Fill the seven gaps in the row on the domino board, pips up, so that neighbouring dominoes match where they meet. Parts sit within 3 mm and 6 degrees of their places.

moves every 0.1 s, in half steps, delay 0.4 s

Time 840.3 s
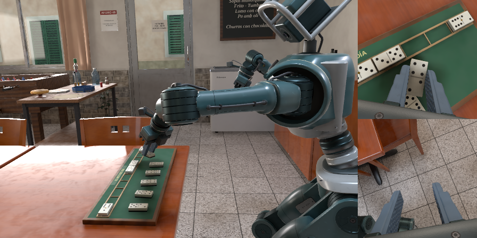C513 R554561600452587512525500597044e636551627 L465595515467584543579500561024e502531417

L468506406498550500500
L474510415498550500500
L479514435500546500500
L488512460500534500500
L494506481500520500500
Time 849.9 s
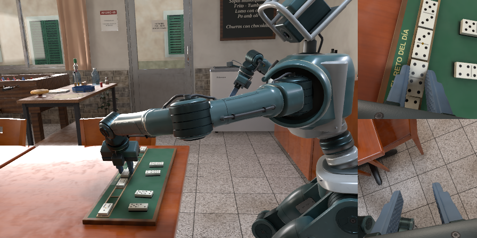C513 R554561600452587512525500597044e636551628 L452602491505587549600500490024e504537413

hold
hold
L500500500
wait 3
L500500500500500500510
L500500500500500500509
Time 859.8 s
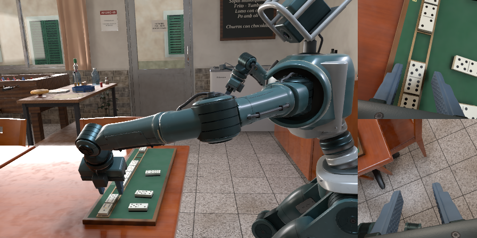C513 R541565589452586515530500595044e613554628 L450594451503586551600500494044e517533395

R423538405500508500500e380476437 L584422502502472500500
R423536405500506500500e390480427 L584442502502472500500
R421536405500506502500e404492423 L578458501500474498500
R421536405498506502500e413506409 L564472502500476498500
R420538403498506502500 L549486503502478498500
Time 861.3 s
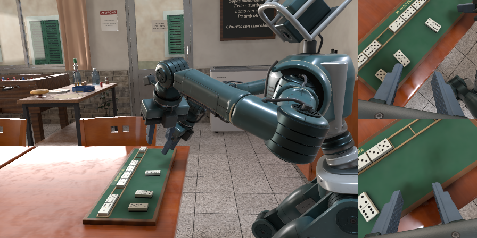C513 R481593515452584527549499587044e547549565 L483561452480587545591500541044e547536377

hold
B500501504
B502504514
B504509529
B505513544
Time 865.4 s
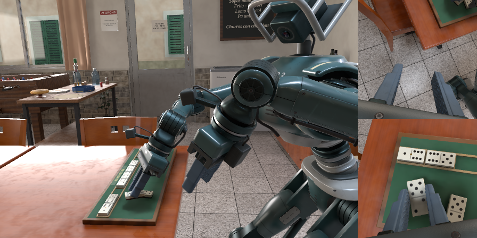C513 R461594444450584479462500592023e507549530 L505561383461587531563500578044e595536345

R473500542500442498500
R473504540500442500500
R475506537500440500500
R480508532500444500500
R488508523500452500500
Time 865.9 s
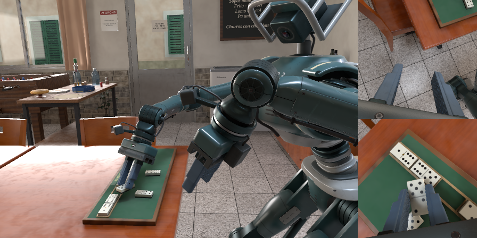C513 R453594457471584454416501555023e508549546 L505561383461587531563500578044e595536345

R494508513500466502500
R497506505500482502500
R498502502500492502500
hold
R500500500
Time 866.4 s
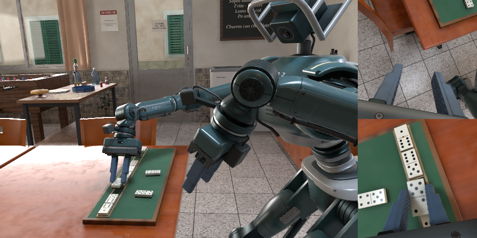C513 R448596464493584446401501514023e508551544 L505561383461587531563500578044e595536345

hold
hold
R498502492
R497506486502502500500
R497508486
R498510492500502500500
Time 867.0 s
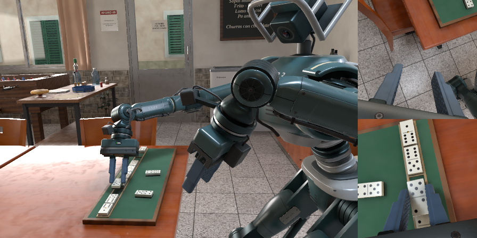C513 R448597465495584445400500509023e508551543 L505561383462587531563500578044e595536345

R499512496
R500514498
R500512498
R500510500
R500508500
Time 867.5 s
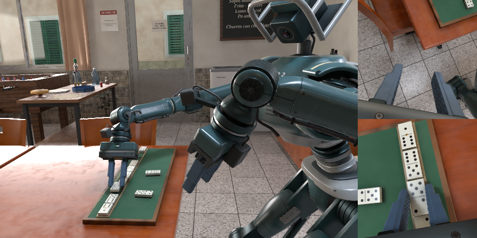C513 R447600462495584446401500510023e508552540 L505561383462587531563500578044e595536345

R500508502
hold
hold
R500504500502500500510
R500504500502500500509
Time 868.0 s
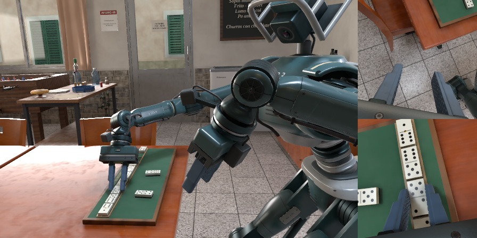C513 R448602462494584446401500510023e508553540 L505561383461587531563500578044e595536345

hold
R502502500500500498500
R500492500500502498511
R500472500500504500500
R502460500500518502500
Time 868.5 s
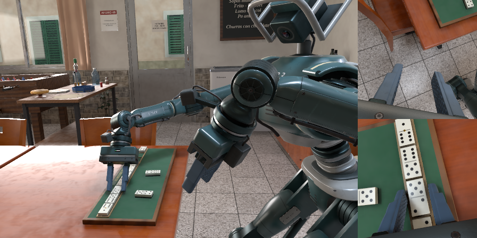C513 R447602462494584446401500510032e508553539 L505561383462587531563500578044e595536345

R506460499500536500500
R514472497500552500500
R525486493500560500500
R533496492500562498500
R537498491500562498500e499494504
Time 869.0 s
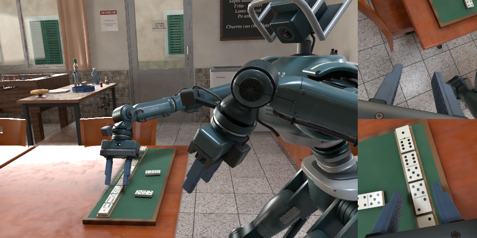C513 R448595462487584447403500524043e508550544 L505561383461587531563500578044e595536345

R537500491502562498500
R539502491502564498500
R537498491500564500500
R539500492500564500500
R537500493500564500500
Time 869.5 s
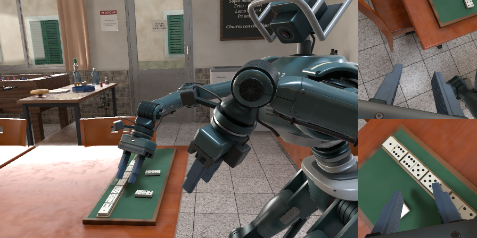C513 R457593460462585463431500572043e507547548 L505561383462587531563500578044e595536345

R537502493500564498500
R533506494500560498500
R526508495500554500500
R516506497502542500500
R510504498500526500500
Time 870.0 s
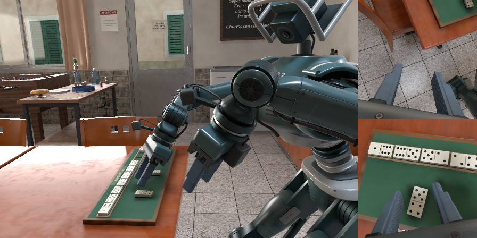C513 R467593457448585491484500599043e507547536 L505561383461587531563500578044e595536345

R504502499500512500500
hold
hold
R498508500500500500500
R492516502500502500500
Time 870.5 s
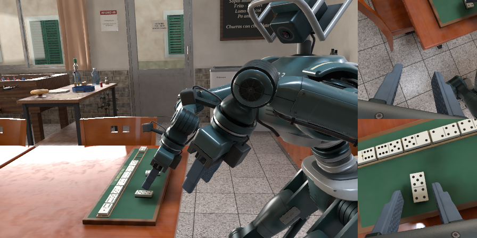C513 R471595457448585509517500599043e508549526 L505561383462587531563500578044e595536345

R486526503500504500500
R482530503
R486526503500502500500
R490516502500502500473
R496508501
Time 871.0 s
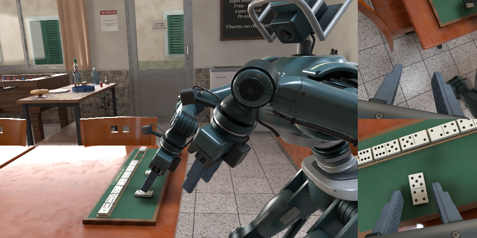C513 R469599457448585510519500598043e508551525 L505561383462587531563500578044e595536345

R498504500
hold
hold
hold
hold
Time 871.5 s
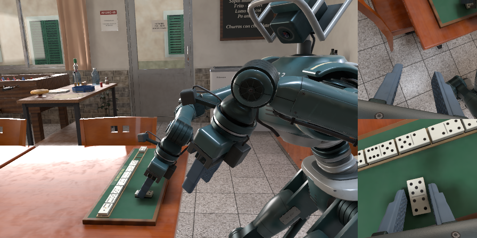C513 R467602457448585511520500598024e509552525 L505561383461587531563500578044e595536345

R500500500500500500490
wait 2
R500484502500498500500
R499468504500492500500
R496464513500476500500
R493470528500460498500
R488482555500450498500
R484494578500446498500
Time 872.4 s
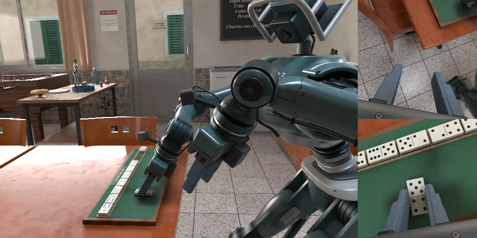C513 R467599458448585509517500598023e508551526 L505561383462587531563500578044e595536345

R483500593500444500500
R480502599500444500500
R480502598500444498500
R481502601500444498500
R482500599500444500500
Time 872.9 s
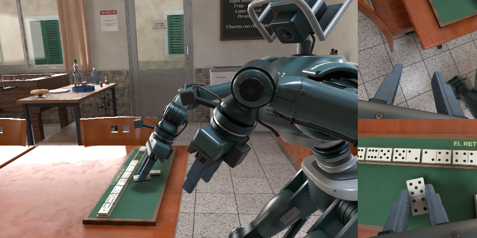C513 R464594477450585483467500594023e509547555 L505561383461587531563500578044e595536345

R481500601500444500500
R480502599500444500500
R481502601500444500500
R482504597500444500500
R485506590500444500500
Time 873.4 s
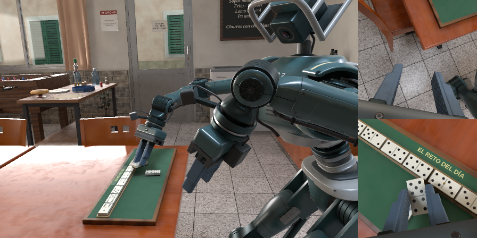C513 R458595505466585460424500565023e522545583 L505561383461587531563500578044e595536345

R487510572500446500500
R490512555500452500500
R496510531500468500500
R499506515502484502500
R499502504502494502500
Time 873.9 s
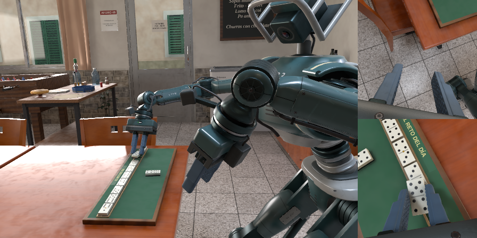C513 R454596527487585449403500525023e528546589 L505561383461587531563500578044e595536345

hold
R500500500500498500500
hold
hold
hold
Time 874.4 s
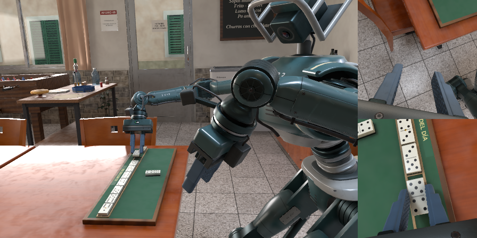C513 R454597531495585448400500510023e526547587 L505561383461587531563500578044e595536345

R500500492500502500500
R500502488500504500500
R500506488
R500508490500502500500
R501510494
R502512500
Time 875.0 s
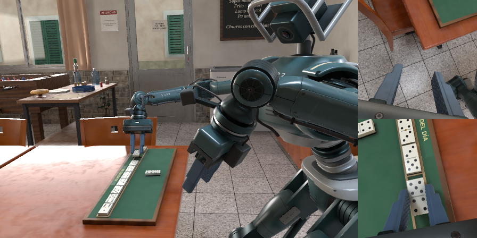C513 R454597530495585448401500510023e526547587 L505561383462587531563500578044e595536345

R500514500
R500512500
R500510500
R500506502
R500504500
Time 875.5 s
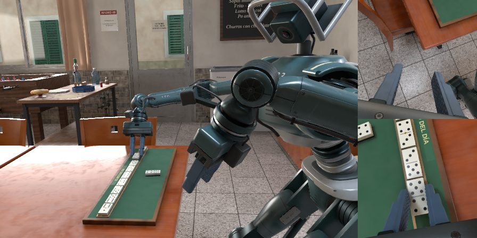C513 R454600529494585448401500511023e526548587 L505561383462587531563500578044e595536345

hold
hold
R500502500500500500510
R500502500500500500509
R500502500
hold
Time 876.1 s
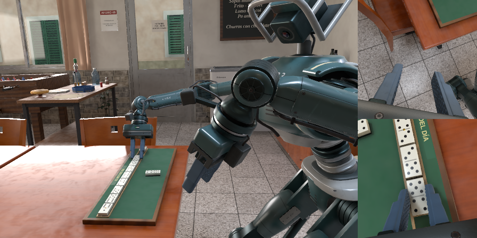C513 R454602529494585448401500511023e526549586 L505561383461587531563500578044e595536345

R500492500502502500511
R500474500
R501460496500514500500
R506460489500532498500
R512472477502546498500e521476526
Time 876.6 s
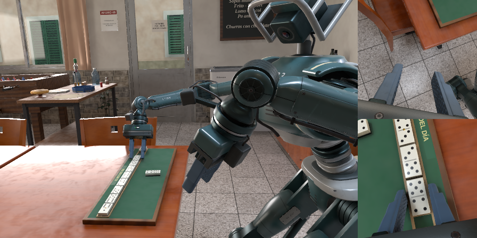C513 R454602529494585448401500511032e526549587 L505561383461587531563500578044e595536345

R521486463502552500500e519478523
R529498452502554500500e513484516
R533500447500556498500
R534500445500556498500
R534500445502556498500
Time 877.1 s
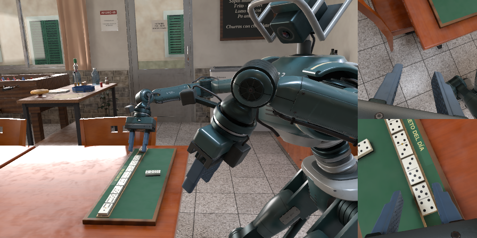C513 R456593525481586452407500537043e530543592 L505561383461587531563500578044e595536345

R534500445502556498500
R533498447500556500500
R531500449500556500500
R531502451500556500500
R528504456502554500500e455504433
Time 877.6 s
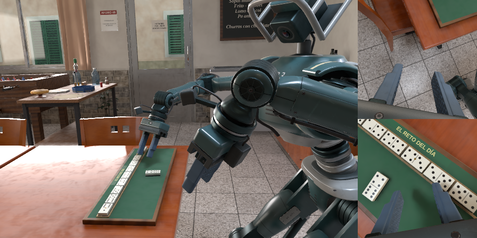C513 R465593510461587468437500578043e526542589 L505561383462587531563500578044e595536345

R522508465502550498500e461506436
R514506477500538498500
R508504488500522500500
R503502495500512500500
hold
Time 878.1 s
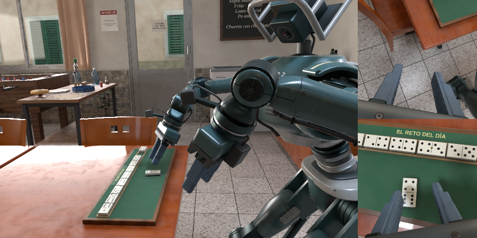C513 R474594496451587494487500599043e515544573 L505561383462587531563500578044e595536345

hold
hold
R498506500
R492514500
R485526499
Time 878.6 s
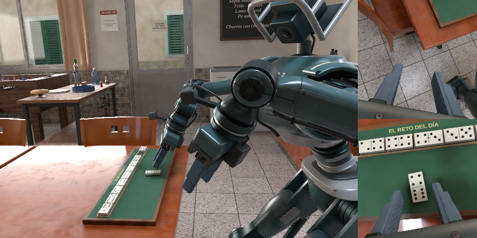C513 R475595495451587499499500600043e513546569 L505561383461587531563500578044e595536345

R484532499500502500500
R487524498
R492514500500500500473
R494506499
R496504501
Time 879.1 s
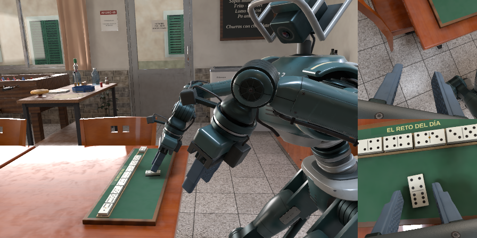C513 R472601495451587500499500600043e514548568 L505561383462587531563500578044e595536345

hold
hold
hold
R500482500500498500500
R500466502500494500490
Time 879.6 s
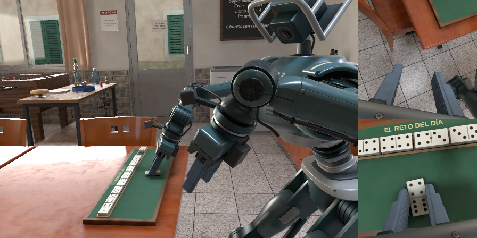C513 R471602494451587499499500600024e514549567 L505561383461587531563500578044e595536345

R496460509500476500500
R492466522500460500500
R486480543500450500500
R479494561500444498500
R475500572498444498500
R474500578498444500500
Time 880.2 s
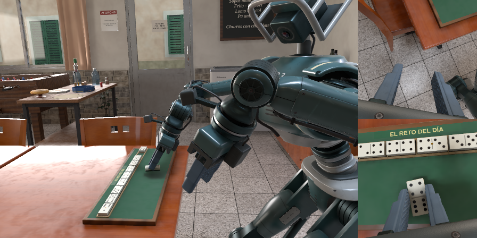C513 R470595496451587494487500599023e516545573 L505561383462587531563500578044e595536345

R475500580500444500500
R475500580500442500500
R474500578500442500500
R476502578500444500500
R478504576500444500500
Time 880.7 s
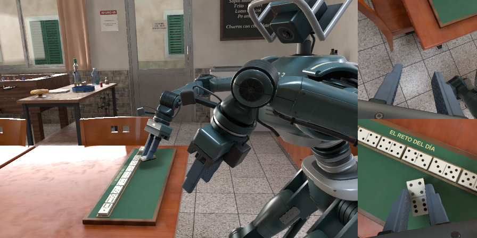C513 R464593516463587468436501577023e530542592 L505561383461587531563500578044e595536345

R479508573500442502500
R482510556500446502500
R488512543500454500500
R493510526500468500500
R496506513500482502500
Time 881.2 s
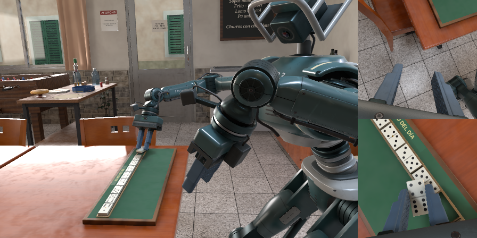C513 R458594536481587454408501539023e533543596 L505561383461587531563500578044e595536345

hold
R500500500502498500500
hold
hold
hold
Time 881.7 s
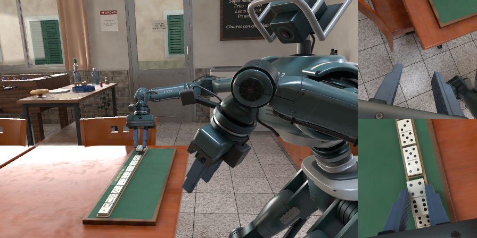C513 R455596544495587451400500510023e530544592 L505561383461587531563500578044e595536345

R499504496
R500508490500502500500
R500512490
R500512492500502500500e498498498
R499512496
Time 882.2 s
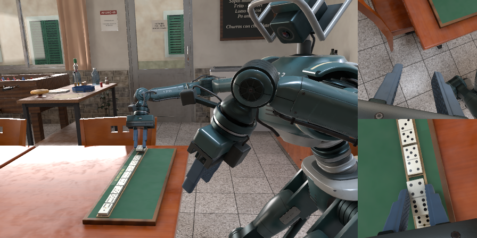C513 R455596544495587451400500509023e529544591 L505561383461587531563500578044e595536345

R500510498
R500512500
R500512500
R500510500
R500508500
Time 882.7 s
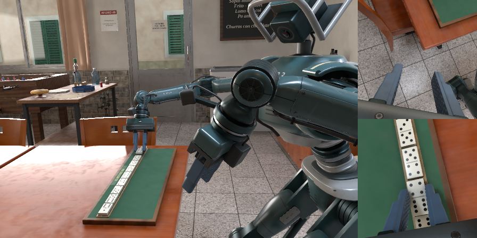C513 R455600542495587451401500511023e529545591 L505561383462587531563500578044e595536345

hold
hold
R500504500500500500510
R500504500500500500509
hold
hold
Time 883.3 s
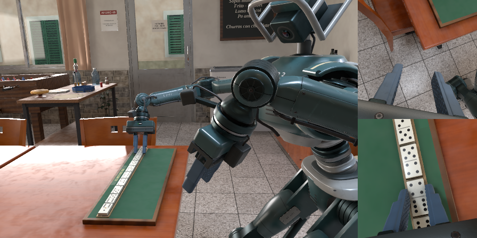C513 R455602542495587451401500511023e529546591 L505561383461587531563500578044e595536345

R502490500500500500511
R502468500
R507440503
R518414507
R537404513
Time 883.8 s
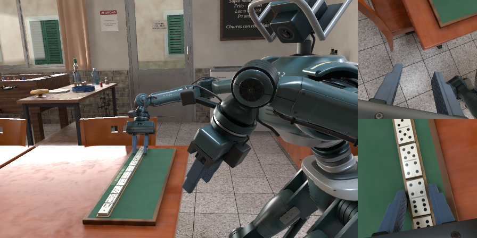C513 R455602542495587451401500511034e529546591 L505561383462587531563500578044e595536345

R563406521
R580418525
R587434528
R578454524500500498500
R565472520
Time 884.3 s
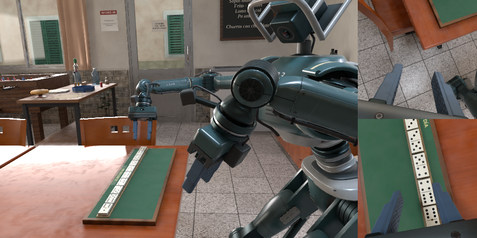C513 R464580545494587451401499511044e536538598 L505561383462587531563500578044e595536345

R543486514
R523494506
R511500502
hold
hold
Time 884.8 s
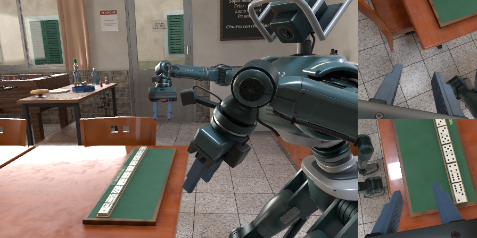C513 R482568550494587451401499511044e552534608 L505561383462587531563500578044e595536345

hold
hold
hold
hold
hold
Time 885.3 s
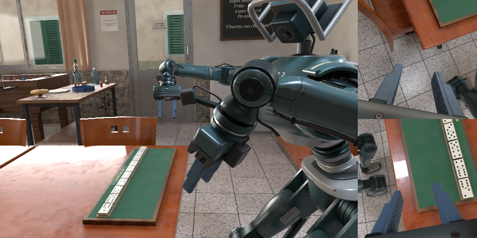C513 R484568551495587451401500511044e553534608 L505561383462587531563500578044e595536345

hold
hold
hold
hold
hold
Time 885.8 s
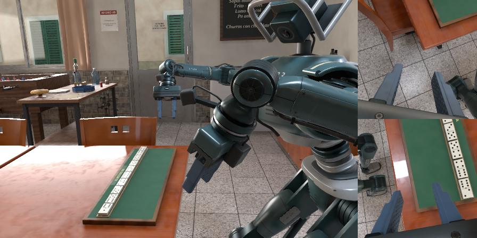C513 R484568551495587451401500511044e553534608 L505561383462587531563500578044e595536345

done
